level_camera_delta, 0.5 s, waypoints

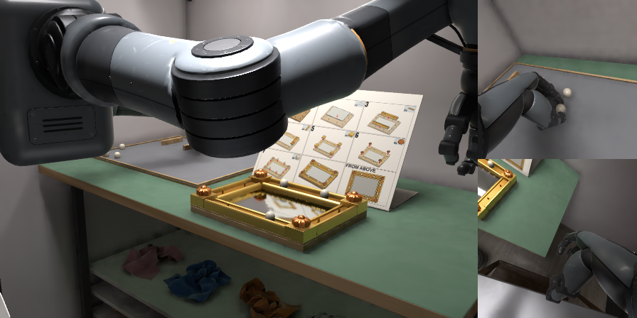R 290 165 591, -34 90 -26, 71 43 56, 28, tips 17 16 108, 27 77 109, 6 44 74, -13 40 66. L -109 368 1602, 34 94 -6, 8 -9 -99, 5, tips 16 -30 123, 25 -60 125, 6 -43 69, -13 -40 61. Base. Camera 393, 0 25 97, 100 -1 0

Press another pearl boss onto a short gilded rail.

R501501500500499500501t501499500i500500500m500500499r500500500 L500460490500500500495t502490498i499509497m500500496r500499497 B500500500
